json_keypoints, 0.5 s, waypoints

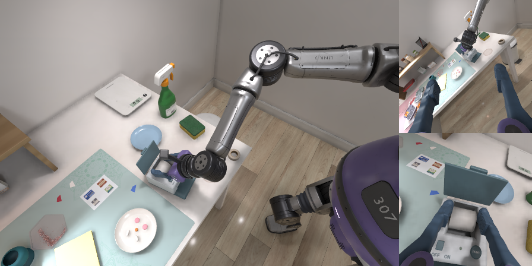R 679 -262 78, 65 -44 -62, -56 -83 1, 45. L 425 142 299, 45 -82 -36, -88 -33 -34, 100. Camera 616 71 695, -11 -58 -81, -99 15 2
{"right": {"points": [601.0, -209.0, 152.1, 697.3, -234.6, 77.7, 661.2, -288.7, 78.0]}, "left": {"points": [371.4, 240.9, 341.5, 372.1, 122.5, 278.4, 477.8, 162.4, 318.7]}}

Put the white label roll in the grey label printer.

{"right": {"points": [601.2, -209.1, 152.1, 701.6, -228.6, 77.6, 657.1, -295.0, 78.1]}}
